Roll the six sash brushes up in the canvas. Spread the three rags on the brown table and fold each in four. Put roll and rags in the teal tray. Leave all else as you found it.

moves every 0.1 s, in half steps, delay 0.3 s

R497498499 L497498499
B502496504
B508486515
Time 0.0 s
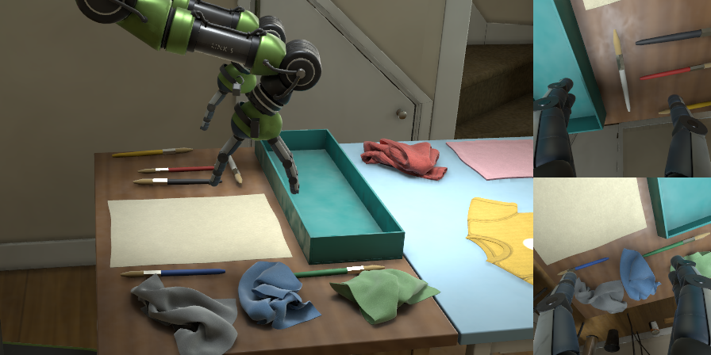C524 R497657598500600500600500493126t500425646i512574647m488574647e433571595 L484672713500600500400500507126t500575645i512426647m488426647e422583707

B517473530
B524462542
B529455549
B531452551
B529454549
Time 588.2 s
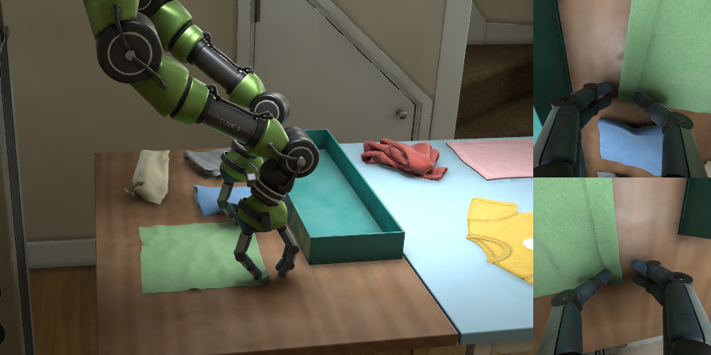C524 R506696587515599503597485519028t500477645i512522647m488522647e445589574 L495696643515599503403515481028t500523645i512478647m488478647e440584666

L508498502501500497500
hold
hold
R498498501
hold
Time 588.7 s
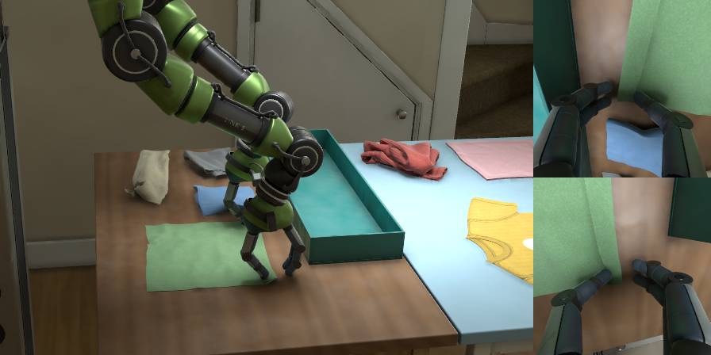C524 R508696587517599503597483519028t500477645i512522647m488522647e446589574 L498696643517599503403517481028t500523645i512478647m488478647e442583666

R498498501499500498500t500504500i500496500m500496500 Lt500496500i500505500m500504500
R496492500500500496500t500505500i500495500m500495500 L496494497500500496500t500495500m500505500
R491488500502500492500t500501500i500499500m500499500 L493490495502500492500t500499500i500501500m500501500
R479486500504500486500t500504499i500496499m500497499 L483490491503500485500t500496499i500504499m500503499
R469490502504500482500t500501500i500499500m500499500 L477492488504500482500t500498500i500502500m500502500
R464498502503500480500t500505499i500496499m500496499 L477498488503500480500t500496499i500504499m500503499
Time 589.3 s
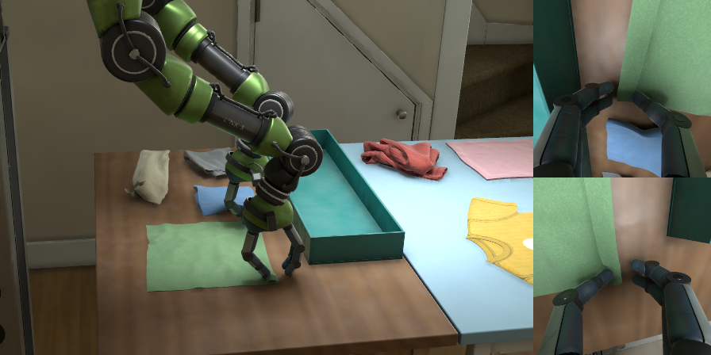C524 R508695588518598503596482519021t500480645i512518647m488519647e444590574 L498696643518598503404518481021t500520645i512482647m488481647e439584666

R469504502504500482500t500508497i500494498m500494498 L481502487504500482500t500493497i500506498m500506498
R482508501503500485500t500499500i500501500m500501500 L489506492501500486500t500501500i500499500m500500501
R493508499i500502501m500502501 L494506497501500490500
R498506501502500495500 Lt500504502
L498502501m500499500
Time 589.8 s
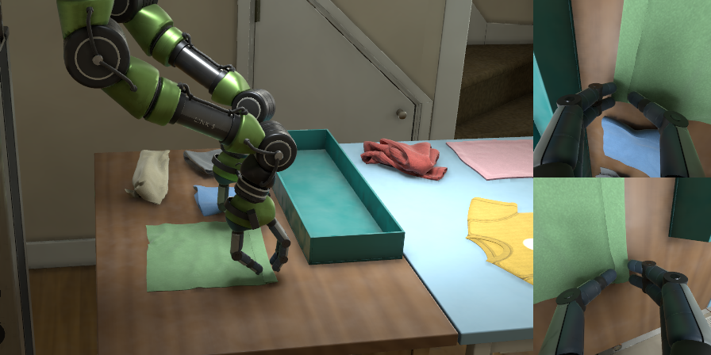C524 R503695588531595506593469518010t500487643i512514645m488514645e430591571 L494695640531595506407531482011t500514643i512486645m488486645e427588668

hold
hold
R497498499
hold
R500498500 L501500502
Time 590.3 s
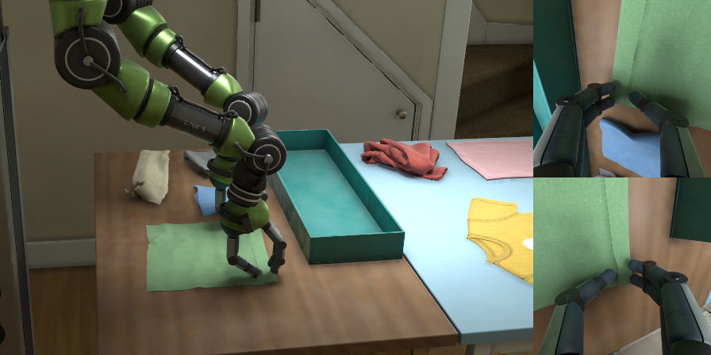C524 R502696588534594507592466518018t500482645i512516646m488517646e428591570 L494696640534594506408534482018t500518645i512483646m488483647e426588669

R504500503 L505500502
R506500503 L508500502
R509500504 L511500503
R509498504 L508498502
R506496503499500498500 L505496502501500497500
